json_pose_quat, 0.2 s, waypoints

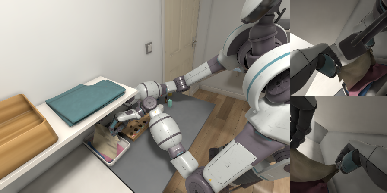R 871 100 162, 46 46 -76, 54 53 65, 0, tips 21 54 151, 29 67 153, 6 67 153. L 713 163 166, 44 44 -78, -55 -56 -62, 0, tips 21 -54 150, 30 -67 153, 5 -68 153. Base. Camera 356 604 755, 27 -78 -57, -96 -27 -9
{"right": {"position": [0.871, 0.100, 0.162], "rotation": [0.131, 0.363, 0.866, 0.319], "gripper": 0.000, "thumb": [0.021, 0.054, 0.151], "index": [0.029, 0.067, 0.153], "middle": [0.006, 0.067, 0.153]}, "left": {"position": [0.713, 0.163, 0.166], "rotation": [0.305, -0.873, 0.359, -0.125], "gripper": 0.000, "thumb": [0.021, -0.054, 0.150], "index": [0.030, -0.067, 0.153], "middle": [0.005, -0.068, 0.153]}, "base": [0.000, 0.000, 0.000]}

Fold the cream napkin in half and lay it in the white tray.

{"right": {"position": [0.870, 0.096, 0.161], "rotation": [0.131, 0.363, 0.868, 0.313], "thumb": [0.023, 0.063, 0.148], "index": [0.029, 0.060, 0.150], "middle": [0.006, 0.066, 0.152]}, "left": {"position": [0.712, 0.161, 0.164], "rotation": [0.306, -0.873, 0.358, -0.125], "thumb": [0.023, -0.062, 0.147], "index": [0.030, -0.061, 0.151], "middle": [0.006, -0.066, 0.152]}}
